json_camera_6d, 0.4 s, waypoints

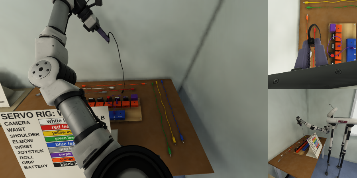R -149 -280 563, 53 47 70, 27 69 -67, 11. Base. Camera 1476, 0 -69 -72
{"arm": {"position": [-0.149, -0.280, 0.563], "rotation": [0.801, -0.548, -0.241, 0.272, 0.692, -0.668], "gripper": 0.011}, "base": [0.000, 0.000, 0.000]}

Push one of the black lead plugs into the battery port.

{"arm": {"position": [-0.150, -0.280, 0.563], "rotation": [0.800, -0.548, -0.242, 0.272, 0.692, -0.668], "gripper": 0.000}, "base": [-0.001, -0.040, 0.000]}
